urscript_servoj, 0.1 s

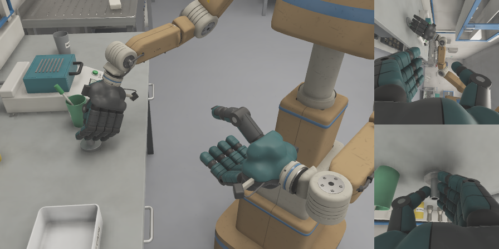R joints 16 29 74 -159 61 103, 615 -475 61, 49 -14 -86, 25 97 -1, 15, tips 0 -28 180, 43 13 184, 14 13 184, -14 13 184, -43 13 184. L joints 36 9 53 96 -93 88, 556 -14 270, -14 -99 -8, 1 -8 100, 79, tips 0 54 180, 43 -51 184, 14 -51 184, -14 -51 184, -43 -51 184. Torso joints 712. Camera 1064 325 783, -59 -51 -63, -66 75 0
servoj([0.2818, 0.4996, 1.2857, -2.7786, 1.0647, 1.7996]) # right
rq_move(231) # right
set_thumb([0.000, -0.028, 0.180]) # right
set_index([0.043, 0.013, 0.184]) # right
set_middle([0.014, 0.013, 0.184]) # right
set_ring([-0.014, 0.013, 0.184]) # right
set_little([-0.043, 0.013, 0.184]) # right
servoj([0.6227, 0.1533, 0.9237, 1.6737, -1.6292, 1.5381]) # left
rq_move(127) # left
set_thumb([0.000, 0.054, 0.180]) # left
set_index([0.043, -0.051, 0.184]) # left
set_middle([0.014, -0.051, 0.184]) # left
set_ring([-0.014, -0.051, 0.184]) # left
set_little([-0.043, -0.051, 0.184]) # left
set_torso([0.712])

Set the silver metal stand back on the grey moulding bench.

servoj([0.2809, 0.4997, 1.2898, -2.7799, 1.0675, 1.8009]) # right
rq_move(227) # right
set_thumb([0.000, -0.029, 0.180]) # right
set_index([0.043, 0.015, 0.184]) # right
set_middle([0.014, 0.015, 0.184]) # right
set_ring([-0.014, 0.015, 0.184]) # right
set_little([-0.043, 0.015, 0.184]) # right
servoj([0.6241, 0.1535, 0.9214, 1.6738, -1.6294, 1.5371]) # left
rq_move(125) # left
